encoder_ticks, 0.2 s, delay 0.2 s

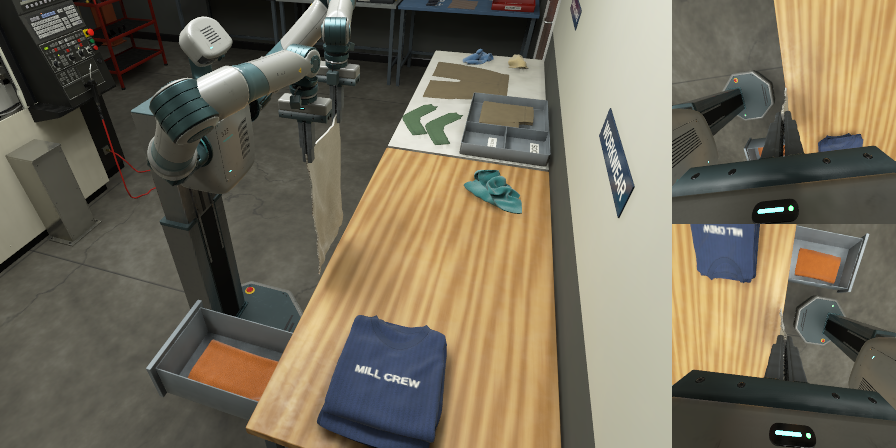R joints 139 34 -105 117 132 -85 -14, 433 -128 1317, 0 0 -100, -100 -1 0, 3. L joints 140 32 -106 116 133 -84 -14, 431 117 1317, -1 0 -100, 100 1 -1, 4. Torso joints 789. Base. Camera 857 -1095 1941, -26 73 -63, 95 32 -2
3628,2430,853,3376,3546,1076,1885,3,3639,2410,840,3370,3559,1089,1892,4,789,0,0,2048

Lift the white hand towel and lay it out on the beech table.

3628,2430,854,3376,3547,1075,1884,0,3639,2409,840,3370,3560,1089,1892,5,789,0,0,2048
